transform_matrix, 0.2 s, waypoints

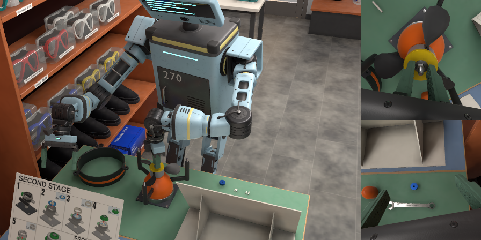R 671 -217 195, 55 22 -81, 38 -93 0, 110. L 438 82 164, 0 -1 -100, 67 75 -1, 21. Base. Camera 1529 845 1259, -71 -43 -56, -51 86 -1
right matrix: 0.748 0.377 0.547 0.671 0.303 -0.926 0.225 -0.217 0.591 -0.002 -0.807 0.195; gripper: 0.110
left matrix: -0.746 0.666 0.001 0.438 0.666 0.746 -0.009 0.082 -0.007 -0.006 -1.000 0.164; gripper: 0.021
base: 0.000 0.000 0.000

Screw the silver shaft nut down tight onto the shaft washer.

right matrix: 0.746 0.381 0.546 0.670 0.299 -0.924 0.237 -0.217 0.595 -0.014 -0.804 0.194
left matrix: -0.973 0.230 0.005 0.438 0.230 0.973 -0.007 0.082 -0.007 -0.006 -1.000 0.165
